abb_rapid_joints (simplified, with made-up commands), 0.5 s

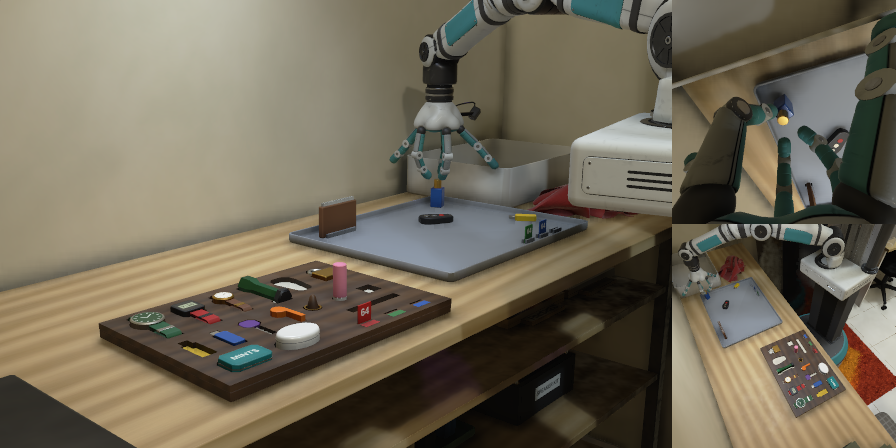R joints 38 70 43 0 67 -137, 640 -449 862, -1 0 -100, -16 99 0, 37, tips 0 -27 147, 113 -36 129, 15 21 147, -15 22 147, -113 -37 129. Torso joints 680. Base. Camera -108 1140 1179, 52 -82 -24, -85 -53 -1
MoveAbsJ [37.7,70.0,42.9,-0.2,67.3,-136.9], v10, fine, tool0;
g_MoveTo 36.9;
Set_thumb [0.0,-26.6,146.9];
Set_index [112.9,-36.4,129.0];
Set_middle [15.4,21.3,146.9];
Set_ring [-15.3,21.6,146.8];
Set_little [-112.8,-37.0,129.1];
Set_torso [679.6];
Set_base [0.0,0.0,0.0];

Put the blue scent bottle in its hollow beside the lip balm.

MoveAbsJ [37.8,71.1,42.7,-0.2,66.3,-136.9], v30, fine, tool0;
Set_thumb [0.0,-26.6,147.1];
Set_index [112.2,-36.4,129.7];
Set_middle [15.2,21.3,146.9];
Set_ring [-15.4,22.0,146.9];
Set_little [-112.7,-37.0,129.2];
